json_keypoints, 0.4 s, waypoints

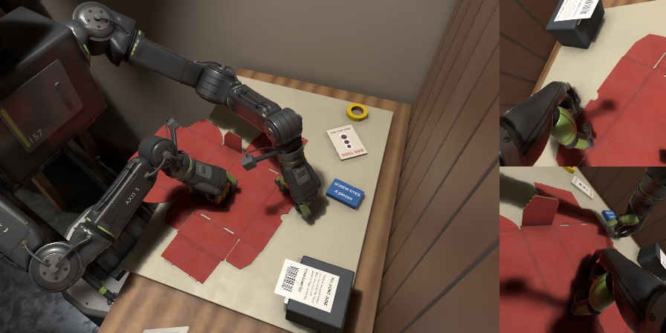R 406 138 10, -3 -2 -100, 83 56 -3, 27, tips 16 18 107, 16 76 106, 6 44 74, -10 40 66, -21 39 59. L 585 214 25, -22 9 -97, -91 34 24, 28, tips 16 -17 107, 16 -77 108, 6 -43 75, -10 -40 66, -22 -39 59. Base. Camera 809 -256 895, -34 47 -81, 84 54 -3
{"right": {"points": [409.8, 139.8, 130.1, 386.7, 124.2, 10.9, 425.8, 150.9, 9.3], "thumb": [16.2, 17.5, 106.7], "index": [16.3, 76.2, 105.9], "middle": [6.2, 43.6, 74.1], "ring": [-9.7, 39.8, 66.2], "little": [-21.4, 39.2, 59.4]}, "left": {"points": [612.3, 203.6, 141.6, 563.7, 222.5, 30.9, 607.2, 206.2, 19.4], "thumb": [16.0, -17.2, 107.0], "index": [15.9, -77.0, 107.9], "middle": [6.3, -43.2, 74.7], "ring": [-9.6, -40.3, 65.9], "little": [-21.6, -39.3, 59.5]}, "base": [0.0, 0.0, 0.000]}

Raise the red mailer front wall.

{"right": {"points": [411.2, 140.4, 113.1, 381.2, 118.8, -4.4, 427.3, 150.1, -8.7], "thumb": [15.2, 15.4, 107.5], "index": [14.3, 87.9, 112.8], "middle": [6.3, 43.3, 74.2], "ring": [-9.7, 39.9, 66.1], "little": [-21.2, 39.2, 59.3]}, "left": {"points": [613.5, 203.7, 134.4, 564.5, 222.7, 23.8, 608.4, 206.3, 12.1], "thumb": [16.1, -17.3, 107.0], "index": [15.6, -77.1, 107.9], "middle": [6.3, -43.2, 74.8], "ring": [-9.7, -40.5, 65.9], "little": [-21.4, -39.3, 59.9]}}
